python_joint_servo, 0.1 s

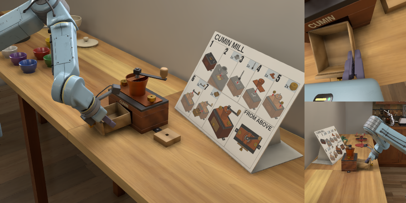R joints 20 61 -62 110 80 91 27, 425 -435 41, 65 -7 -76, -11 -99 0, 3. Torso joints 516. Base. Camera -137 -1375 672, 54 71 -45, 79 -61 1
arm.servo_j([0.345, 1.057, -1.089, 1.921, 1.388, 1.593, 0.471])
arm.gripper.move(0.003)
torso.move(0.516)
base.move(0.000, 0.000, 0.000)

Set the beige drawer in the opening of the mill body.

arm.servo_j([0.346, 1.065, -1.090, 1.846, 1.318, 1.590, 0.513])
arm.gripper.move(0.000)
